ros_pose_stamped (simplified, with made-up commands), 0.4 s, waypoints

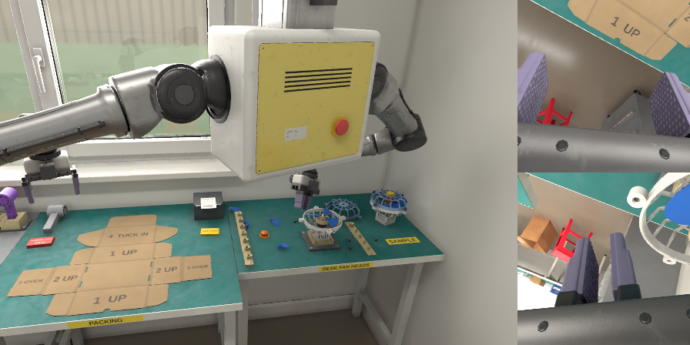R 251 -257 924, -32 40 -86, -4 -91 -41, 15. L 360 480 1099, 0 0 -100, 0 -100 0, 94. Base. Camera -605 426 1540, 79 -46 -41, -49 -87 3
right_pose: {position: {x: 0.2508, y: -0.2566, z: 0.9245}, orientation: {x: -0.964, y: -0.016, z: 0.161, w: 0.211}}
right_gripper: {position: 0.0149}
left_pose: {position: {x: 0.3599, y: 0.4796, z: 1.0995}, orientation: {x: -1.000, y: 0.000, z: 0.000, w: 0.000}}
left_gripper: {position: 0.0940}
base: {forward: 0.0000, left: 0.0000, turn_left: 0.000}

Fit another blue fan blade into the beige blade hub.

right_pose: {position: {x: 0.2569, y: -0.2221, z: 0.9007}, orientation: {x: -0.897, y: 0.335, z: 0.255, w: 0.136}}
left_pose: {position: {x: 0.3599, y: 0.4794, z: 1.0995}, orientation: {x: -1.000, y: 0.000, z: 0.000, w: 0.000}}
base: {forward: 0.0000, left: 0.0001, turn_left: 0.000}
